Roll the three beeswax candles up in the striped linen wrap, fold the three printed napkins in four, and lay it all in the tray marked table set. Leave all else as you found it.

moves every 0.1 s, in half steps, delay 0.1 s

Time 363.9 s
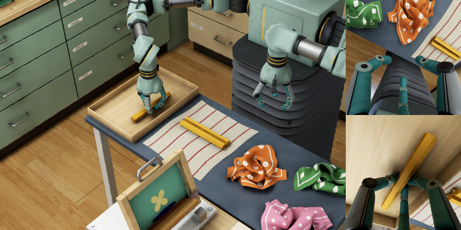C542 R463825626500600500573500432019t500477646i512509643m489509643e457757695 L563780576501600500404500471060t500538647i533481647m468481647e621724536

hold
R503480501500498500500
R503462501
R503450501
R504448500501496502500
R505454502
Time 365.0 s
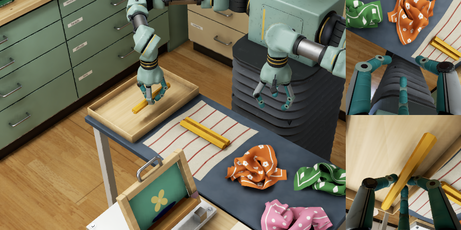C542 R465814625500600500579500438019t500477646i512509643m489509643e457750695 L563780576501600500404500471060t500538647i533481647m468481647e621724536

R544484473500454500500
R552484466500454500500
R558486461500454500500
R562488459500454500500
R563490458500454500500
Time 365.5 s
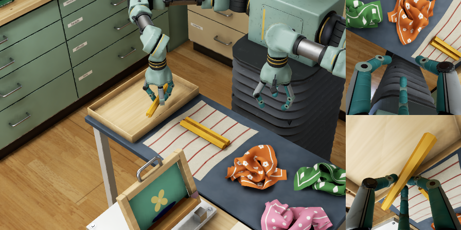C542 R473811620500600500594500465019t500477646i512509643m489509643e457748688 L563780576501600500404500471060t500538647i533481647m468481647e621724536

R565490457500454500500
R563492458500454500500
R560492460500454500500
R556496462499454498500
R556498462499454498500
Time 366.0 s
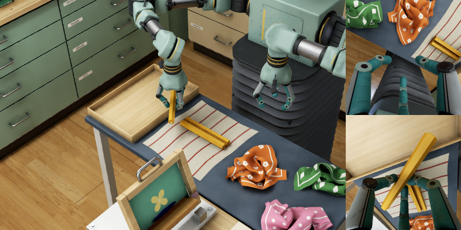C542 R486810611500600500600500497019t500477646i512509643m489509643e459746676 L563780576501600500404500471060t500538647i533481647m468481647e621724536

R556500462499454498500
R560502460498454501500
R561504457498454501500
R561506457498454501500
R559508458500454500500
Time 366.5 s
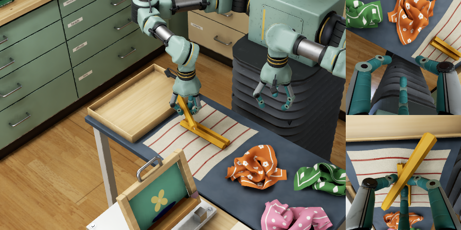C542 R497810603500600500596500529019t500477646i512509643m489509643e463745664 L563780576500600500404500471060t500538647i533481647m468481647e621724536

R555510462500454500500
R549510465500454500500
R543510471500454500500
R534512479500452500500
R523512485500456500500
